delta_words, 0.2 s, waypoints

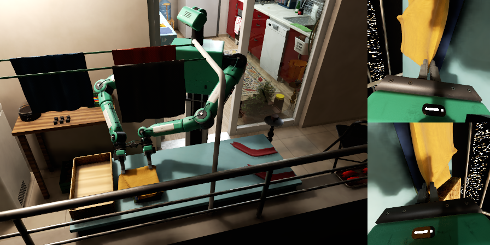R -339 1161 1140, 19 64 -74, 15 -77 -62, 7. L -189 1157 1179, 17 69 -70, -18 72 67, 7. Base. Camera 2013, 0 58 82, 100 -1 0

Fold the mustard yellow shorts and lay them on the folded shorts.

R away 1 tipaway 0 open 14 L right 0 open 11 B500500500
